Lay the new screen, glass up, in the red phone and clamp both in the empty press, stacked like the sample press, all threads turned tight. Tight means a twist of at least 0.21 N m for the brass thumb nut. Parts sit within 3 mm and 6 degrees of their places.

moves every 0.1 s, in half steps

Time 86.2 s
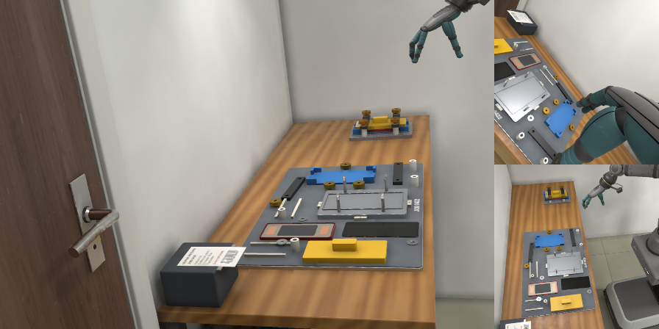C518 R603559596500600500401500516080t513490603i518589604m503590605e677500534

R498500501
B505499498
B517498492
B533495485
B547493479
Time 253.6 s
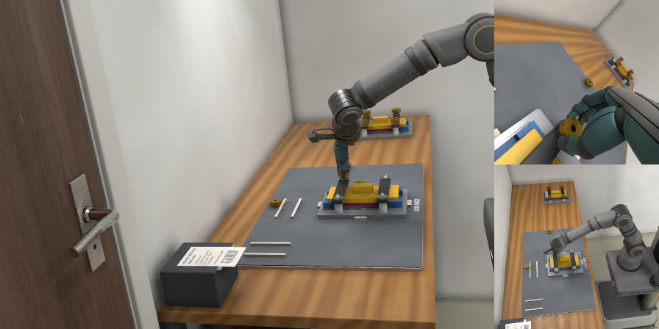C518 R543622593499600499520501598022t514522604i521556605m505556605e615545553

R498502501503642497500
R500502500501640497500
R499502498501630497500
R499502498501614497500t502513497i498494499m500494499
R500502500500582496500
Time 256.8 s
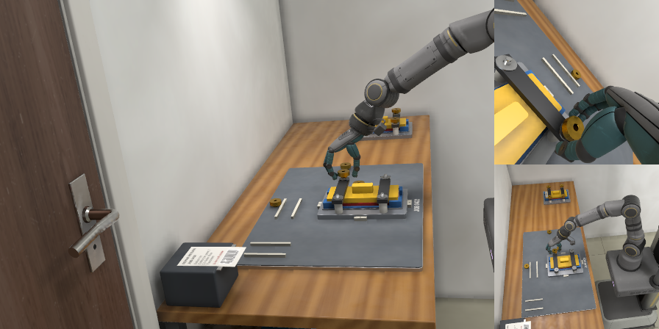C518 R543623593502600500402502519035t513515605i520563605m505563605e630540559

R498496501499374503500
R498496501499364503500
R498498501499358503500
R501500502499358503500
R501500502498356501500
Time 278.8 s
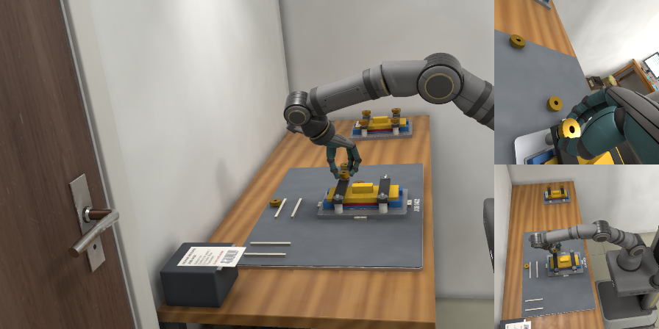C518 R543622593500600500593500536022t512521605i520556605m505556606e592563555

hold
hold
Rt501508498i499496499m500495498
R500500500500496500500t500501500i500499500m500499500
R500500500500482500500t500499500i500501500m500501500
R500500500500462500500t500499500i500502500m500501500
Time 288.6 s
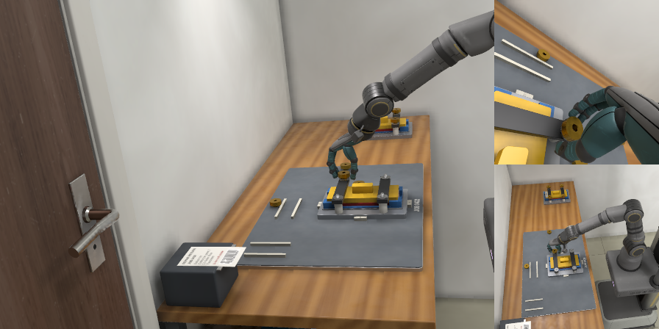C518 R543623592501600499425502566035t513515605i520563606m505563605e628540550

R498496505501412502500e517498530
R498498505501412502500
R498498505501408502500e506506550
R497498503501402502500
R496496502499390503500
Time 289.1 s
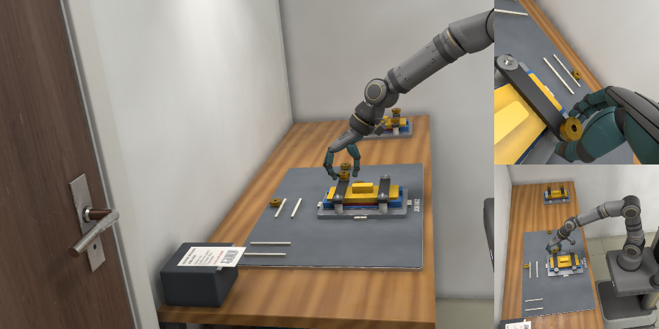C518 R544623593502600500402502518035t513515605i520563606m505563605e630540557

R496496502497376503500
R498496501497364503500
R499498503497358503500
R501498502499358503500
R501500502499358503500
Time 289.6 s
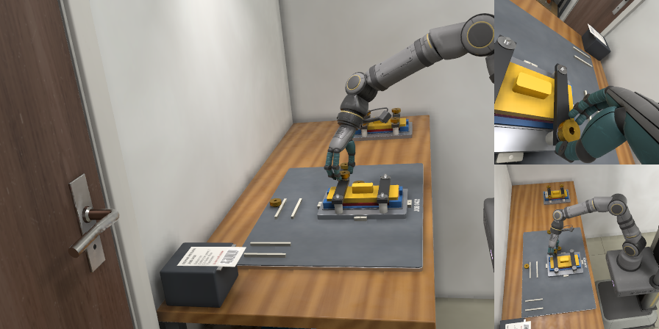C518 R543622593501600500429501430035t513515605i520563606m505563605e623547574

R501500502498358501500
R501502502498358501500
R502502504500370500500
R503502503500386500500
R503500501499420498500
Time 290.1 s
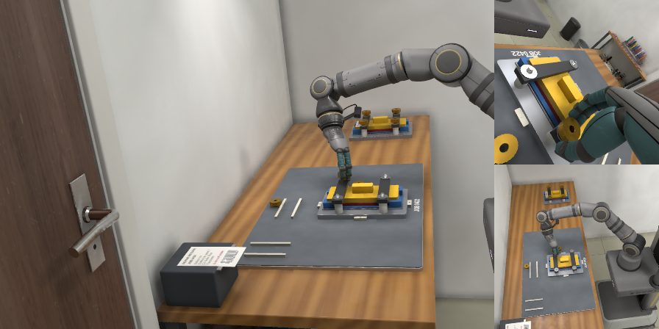C518 R543623593499600500508500400035t513515605i520563606m505563605e609563585

R502498499499454498500
hold
hold
hold
hold
Rt500505500i500494500m500496500
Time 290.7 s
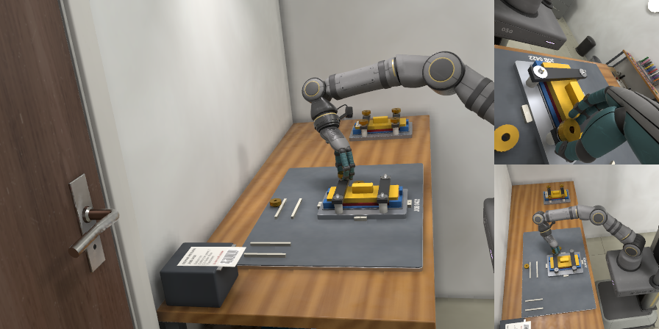C518 R543623593500600500522500402035t513515605i520563606m505563605e604568585

Rm500495500
Rt500505500i500493500
R499500503t500502500i500493500m500495500
Rt500499500i500493500m500495500
R499500503500504500500i500498499m500495500
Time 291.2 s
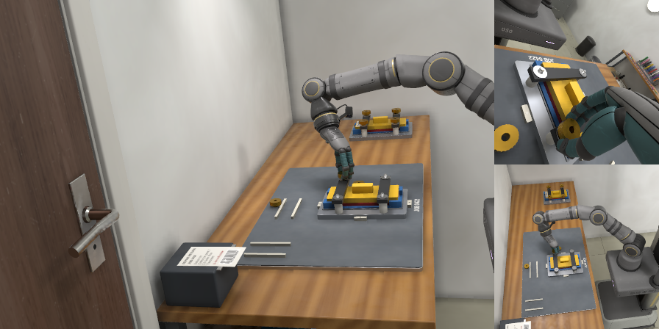C518 R543623593500600500522500402025t513519605i521556606m505557605e604568585

R501500502500514500500t500506499i499495498m500499499
R501500502500532500500t501514497i498491497m500496498
R499500503502568499500t501521494i498488496m500492496
R498500501500604500500t502520494i498487496m500490496
R498498501500632500500t502520494i498487496
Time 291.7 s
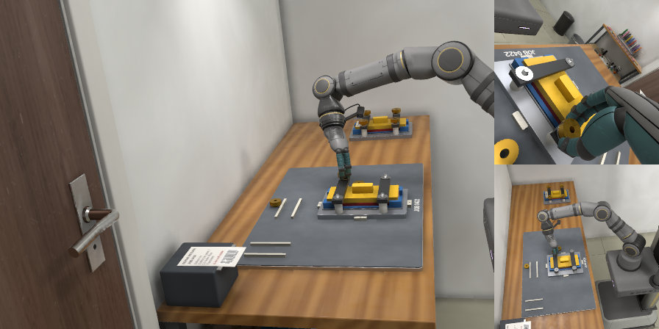C518 R543623593500600500494500400022t512521604i521555605m506556605e610562585

R498498501500646500500
R501498502500650500500
R501498502500652500500
R501500502500652500500
R502500504500650500500
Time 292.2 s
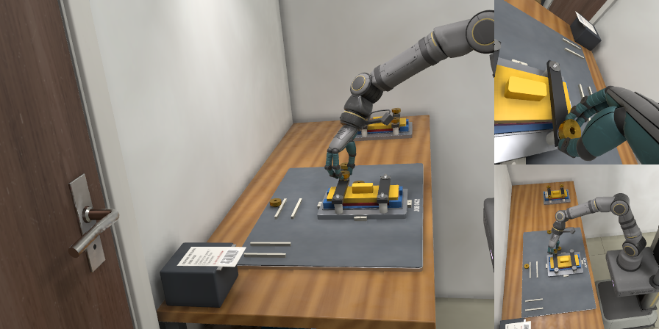C518 R543623593501600500409501458021t511520604i521553605m506556605e625546571

R502500504503636501500
R502500504503620501500t505521494
R502500504503608501500
R501498502501598502500
R501498502501590502500e497494453
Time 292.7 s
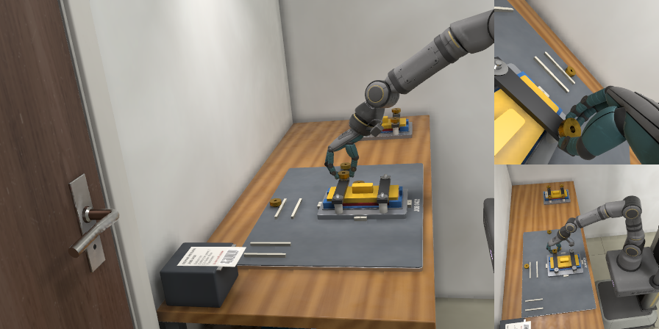C518 R543623593501600500406501535021t513522604i521555606m506557605e630540556

R500498500501584502500
R500500500500588500500
R500500500502602499500e466504467
R499500503504616498500
R499500503506630498500
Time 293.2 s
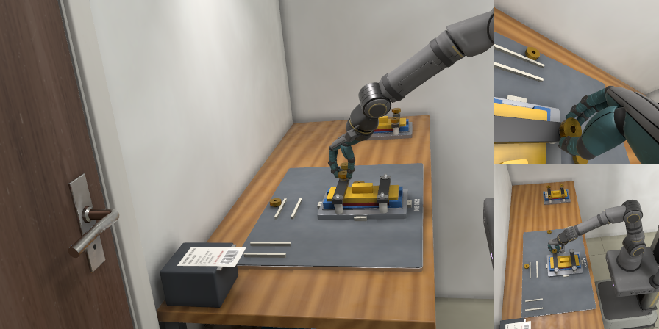C518 R543623593500600497439502579021t512522604i521555606m506557605e627540550

R499500503506640498500t505518494i497486496m499488496
R499500503506646498500
R501500502503650497500
R500500500503650497500m499491497
R499500498501648497500
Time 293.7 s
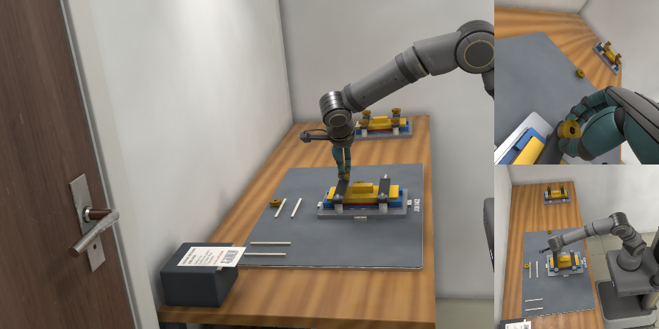C518 R543623594499600499539501592021t512521604i521553606m505555605e608548545

R499500498501636497500
R501500497501622497500t506521494i497489496
R501500497499600498500
R501500497499580498500
R501500497499552498500t509520494
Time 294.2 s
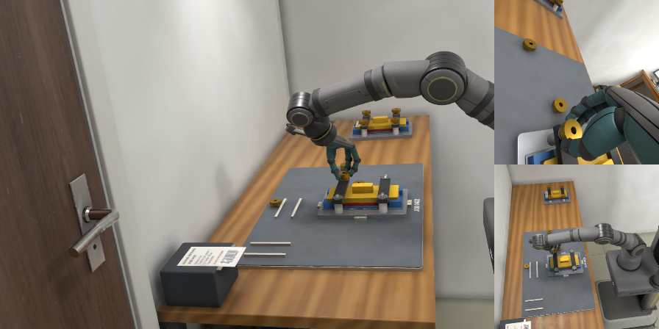C518 R543623594500600500590500543020t508522604i521553606m505557605e592562549

hold
R503500497500512500500
Rt512520494m500489496
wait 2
R501500497t510515496i498491497m499492497
Rt503505499i499497499m499497499
Rt500499500i500501500m500501500
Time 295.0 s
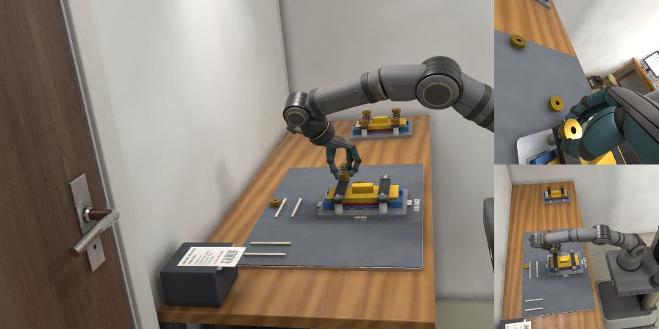C518 R543623594500600500594500535021t509522604i522553606m505557605e590565551

R501500497500496500500m500501500
R501500497500482500500t500498500i499502500m500502500
R502500499500464500500t500498500i499502500m500502500
R500498500500440500500t501494500i499506500m500505500
R500498500500422500500t503495500i499508499
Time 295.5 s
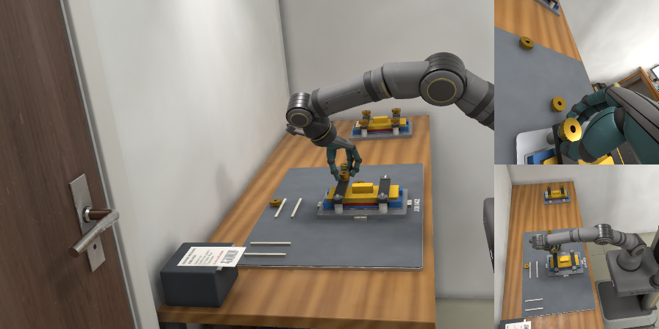C518 R543623593500600500590500544027t508519604i521558606m505560606e592562549

R500498500500410500500t503497500i499506499
R500498500500406500500t503499501i499502500
R500500500500404500500t502500500
R500500500500410500500i500499500
R500500500500432500500
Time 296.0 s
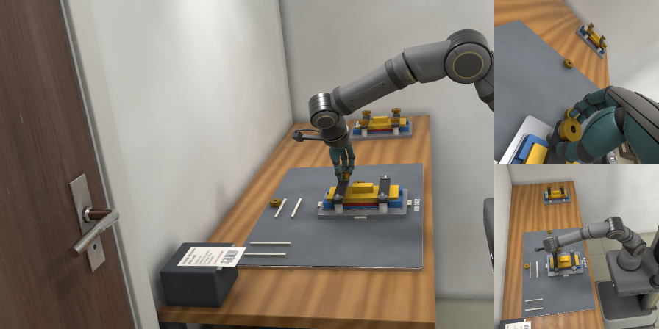C518 R543623593500600500545500589035t512515604i520564606m505564606e604551545

hold
hold
hold
R501500502
hold
Rt500502500i500498500m500497499
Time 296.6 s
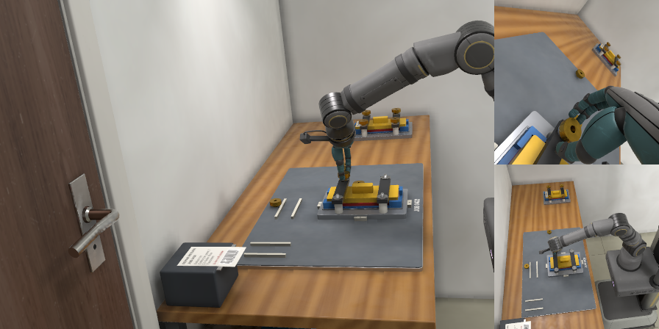C518 R543623593500600500529500596035t512515604i520563605m505564606e608548544

Rt500504500i500495500m500494499
Rm500495500
R501500502t500504500i500495500m500496500
Rt500504500i500495500m500496500
Ri500495500m500495500
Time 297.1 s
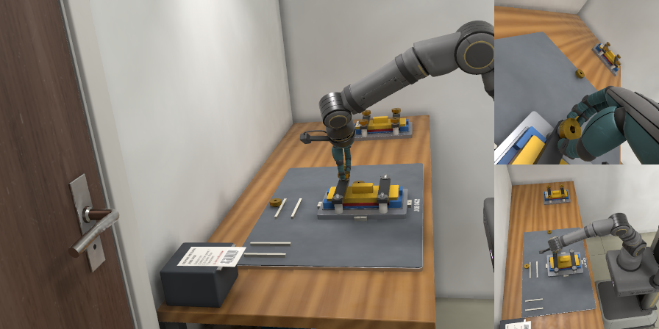C518 R543623593500600500529500596024t512520604i520556606m505557605e608548545

Rt501500500i499500500m500499500
Rt501511497i499495498m500496498
Rt502523493i498490497m500491496
Rt503530489i498486495m499487494
Rt503528489
Rt503528489i498484495m499485494
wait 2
Rm501487495
R501500502500504500500
R501500502500508500500
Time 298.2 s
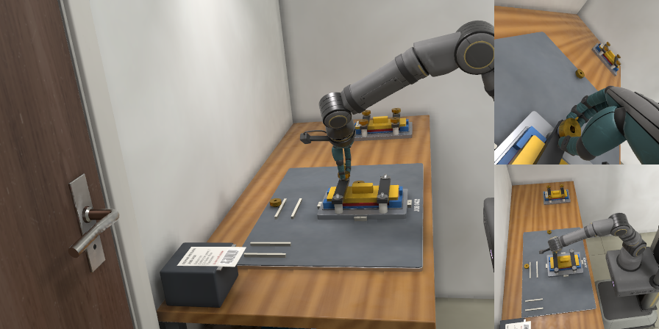C518 R543623593500600500529500596020t513522604i520555605m505555605e608548545

R501500502500520500500
R501500502500532500500
R501500502500542500500
R501500502500546500500
R501500502500548500500
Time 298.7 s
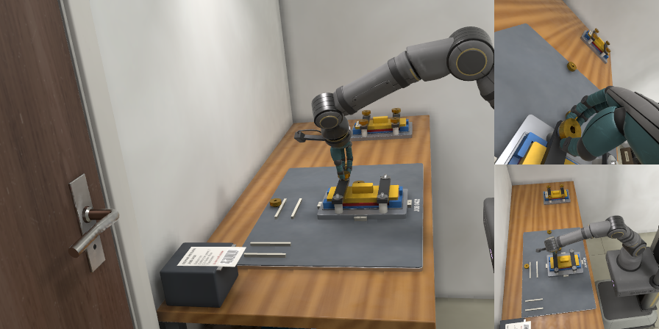C518 R543623593500600500547500588020t510522604i521554605m506556605e603551545

R502500499499548498500
R502500499499548498500t508529488i497487495m498485493
R504500498499548498500
R504500498500548500500
R504500498500550500500t513528488
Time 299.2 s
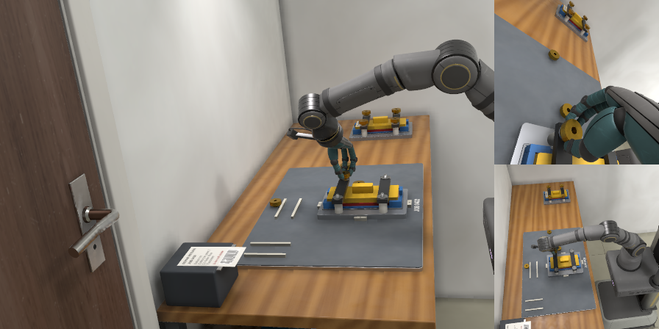C518 R543623594500600500572500570019t504523603i521553605m505556605e597557546

R504500498500550500500
R502498499500550500500t515528489i497486495
R501498502500548500500
R501498502500546500500t516527489i496484495
R499498503500534500500
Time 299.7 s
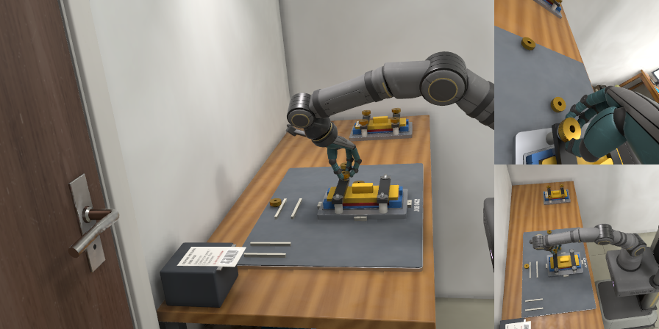C518 R543623593500600500590499544017t504525603i522554605m504554604e592563549

R499498503498522501500t519527489i495484494m500487495
hold
Rt520528488
hold
Ri498482493m500491496
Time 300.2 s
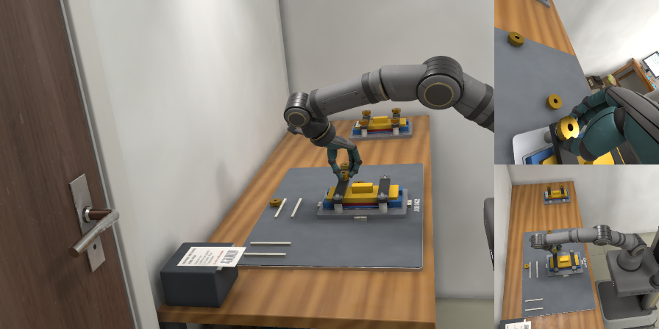C518 R544623592501600500594500535016t507525603i519556606m504551604e590564550

Rt512521493i499486495m500494497
Rt505507499i499495499m500498499
Rt500499500i499500500m500501500
Rt500499500i499501500m500501500
Rt501498500i500502500m500501500
Rt502498500i500502500m500501500
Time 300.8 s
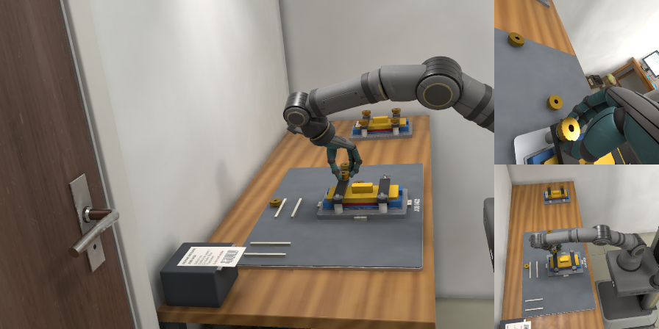C518 R543623593500600500594500535022t505522603i519559606m504554605e590565551

Rt503494500i500505500m500505500
Rt506490501i500508500m501511500
Rt506492501i500505500m501512500
Rt504496501m501507501
Rt502500500i501500499m501501500
Rt501501500
hold
